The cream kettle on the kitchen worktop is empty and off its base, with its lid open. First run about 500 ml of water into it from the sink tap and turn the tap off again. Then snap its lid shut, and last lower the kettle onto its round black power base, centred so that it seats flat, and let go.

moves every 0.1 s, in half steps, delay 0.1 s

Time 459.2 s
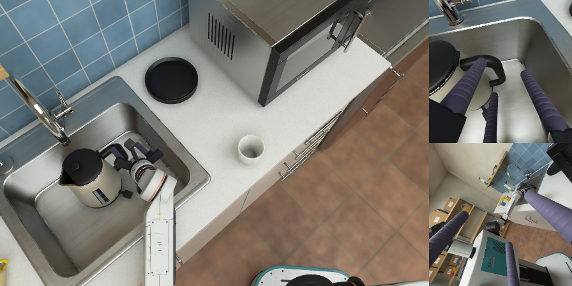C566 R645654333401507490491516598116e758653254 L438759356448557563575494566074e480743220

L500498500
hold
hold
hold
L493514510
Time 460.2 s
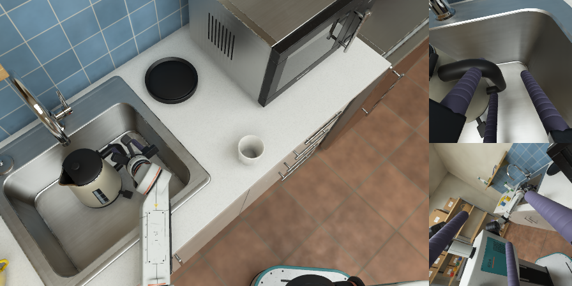C566 R645654333401507490491516598116e758653254 L432769364448558563574494567074e478742227

R502498497 L481520521
L485516519
L490508510
hold
hold
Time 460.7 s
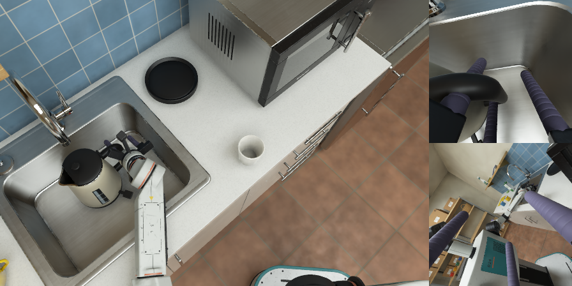C566 R645654333401507490491516598116e758653254 L428773369448557563574494567074e477740231

L502496497500500500460
L502498497500500500460
L501498498500500500460
L501496498500500500460
L501494498500500500490
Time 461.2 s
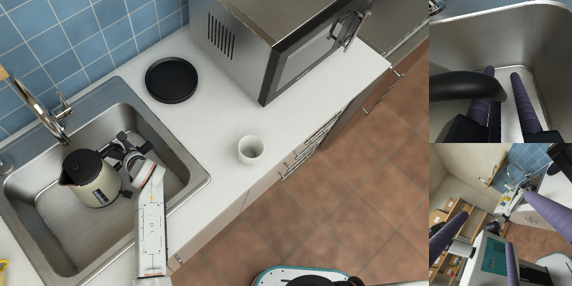C566 R645654333401507490491516598116e758653254 L429773368448557563574494567036e477741231

L501494498500500500490
L501494498500500500490
hold
hold
hold
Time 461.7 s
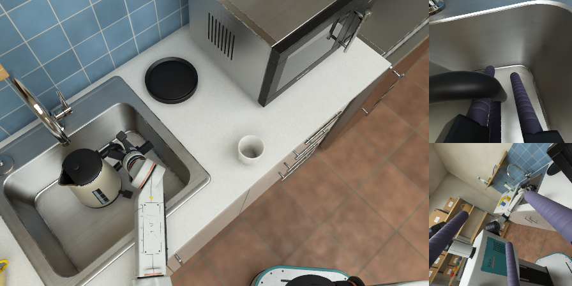C566 R645654333401507490491516598116e758653254 L429773368448558563574494567035e477740231

hold
L504468498
L509440497e493490503
L528420495e494490505
L551408489e491486506
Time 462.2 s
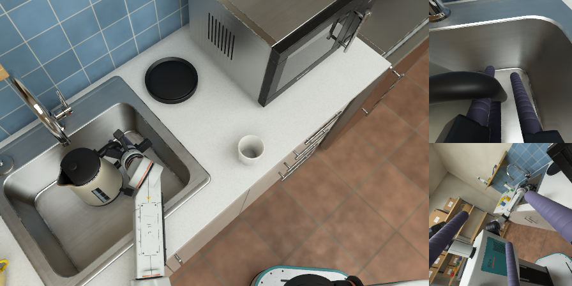C566 R644654333401507490491516598116e758654254 L431765368450558564573489567035e477740230

L569406487e491486506
L578410485493502510500e490484508
L577408487493506510500e487480513
L573406489494508508500
L566400492494512508500
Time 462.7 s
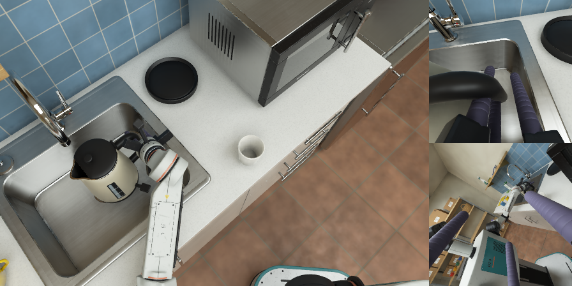C566 R645654333401507490491516598116e758654253 L449744366450557565575490566035e476740231

L562394491494516508500
L561392493493520510500e469438517
L565394501493526510500e469434520
L578410514493532510500e474442531
L587430525495534511500e478450536
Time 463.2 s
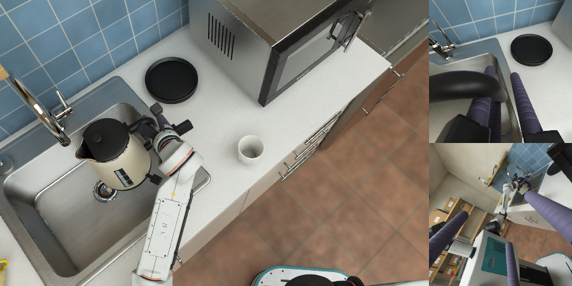C566 R645654333401507490491515598116e758654253 L466719366464557574586489550035e471730233

L592458536495536511500
L594478542495538511500
L595490545498540511500
L594494547498538511500
L592494546498538511500e482428536
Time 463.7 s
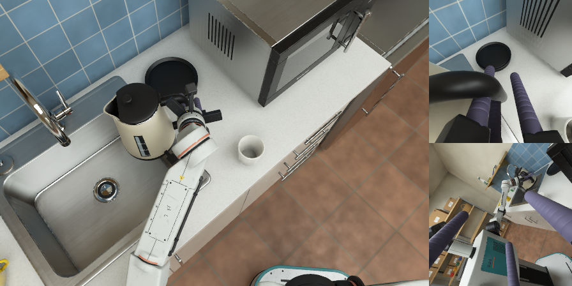C566 R645654333401507490491516598116e758653254 L494713379495557582599489514035e466717243

L588494541499536512500
L569494530501526513500
L545492519502518511500
L520490506
hold
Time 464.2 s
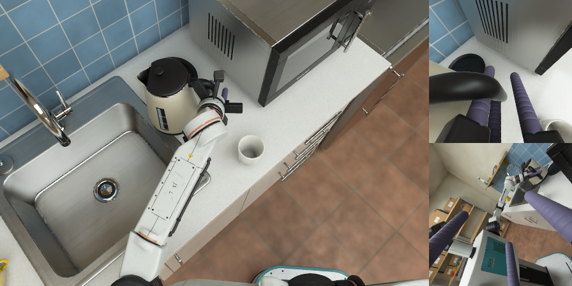C566 R645654333401507490491516598116e758654253 L510714388513557581599489491035e465706249

hold
L501488496501500513500
L501490496502502516500
L501490496502502516500
L502492494500500514500
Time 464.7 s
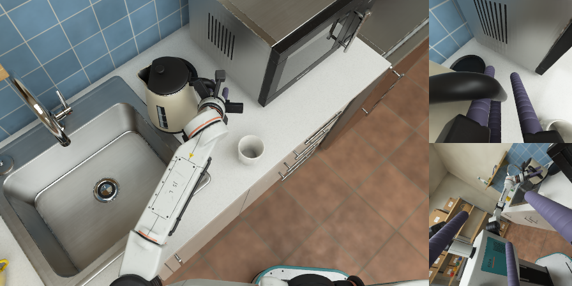C566 R645654333401507490491516598116e758654253 L510714388512557581599492491035e465706249

L502490494
hold
hold
L501492496501500513500
L498492511
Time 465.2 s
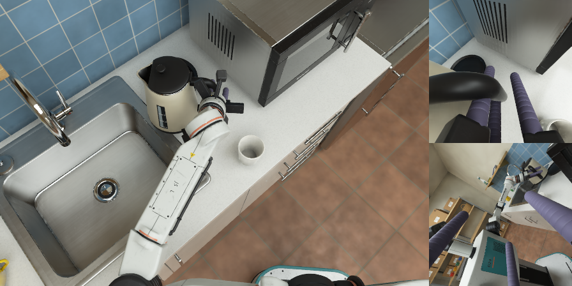C566 R645654333401507490491516598116e758654253 L510714387511557581599493491035e464706250

L495492535501502513500
L494494559501504513500
L493494575501504513500
L491494581501504513500
L490492583501504513500
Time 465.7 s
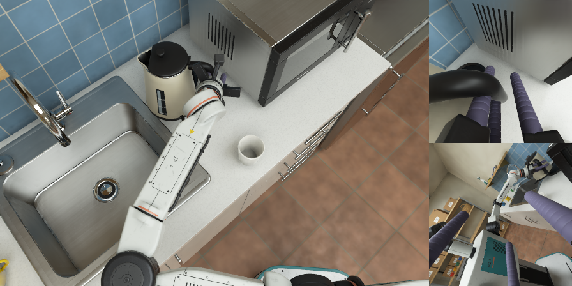C566 R645654333401507490491516598116e758653253 L509715403512558581599495489035e465692258

L489494580501504513500
L490496575503504514500
L492508558
L496522531
L496528509502500511500
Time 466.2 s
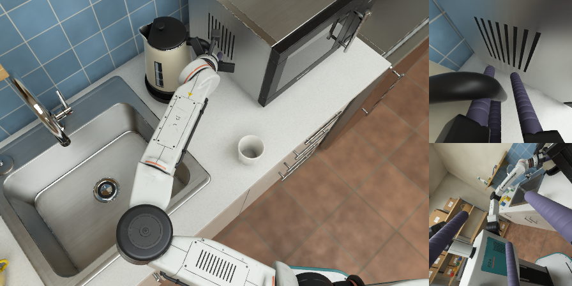C566 R645654333401507490491516598116e758654253 L507719423514558580599497485035e472675276

L497520498
L496512495
L499512494
L501508496
hold
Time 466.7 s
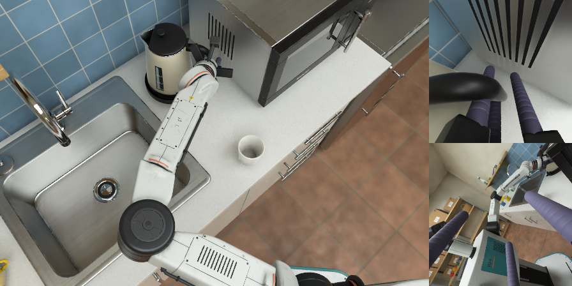C566 R645654333401507490491516598116e758654253 L506727424514558580599497485035e473675278

hold
hold
L499498497501500498538
hold
hold
